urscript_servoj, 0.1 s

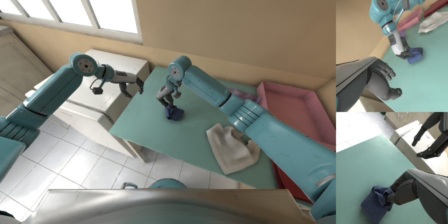R joints 65 7 -57 79 55 -90 -15, 500 -6 879, -11 -32 -94, 30 89 -34, 0, tips 13 36 125, 20 50 126, 3 50 126. L joints 57 42 -43 99 77 -68 -21, 532 158 942, 5 -10 -99, -49 87 -11, 36, tips 15 -21 124, 21 -72 125, 4 -72 125. Torso joints 290. Base. Head 0 55. Camera 147 0 1334, 57 0 -82, 0 -100 0
servoj([1.1354, 0.1286, -0.9996, 1.3734, 0.9683, -1.5629, -0.2597]) # right
rq_move(255) # right
set_thumb([0.013, 0.036, 0.125]) # right
set_index([0.020, 0.050, 0.126]) # right
set_middle([0.003, 0.050, 0.126]) # right
servoj([0.9945, 0.7353, -0.7580, 1.7313, 1.3485, -1.1856, -0.3640]) # left
rq_move(158) # left
set_thumb([0.015, -0.021, 0.124]) # left
set_index([0.021, -0.072, 0.125]) # left
set_middle([0.004, -0.072, 0.125]) # left
set_torso([0.290])
set_base([0.000, 0.000, 0.0000])
set_head([-0.0003, 0.9589])

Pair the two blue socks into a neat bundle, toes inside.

servoj([1.1133, 0.1400, -0.9847, 1.3917, 0.9690, -1.5188, -0.2756]) # right
rq_move(232) # right
set_thumb([0.015, 0.030, 0.124]) # right
set_index([0.021, 0.065, 0.126]) # right
set_middle([0.004, 0.065, 0.126]) # right
rq_move(159) # left
set_middle([0.004, -0.073, 0.126]) # left
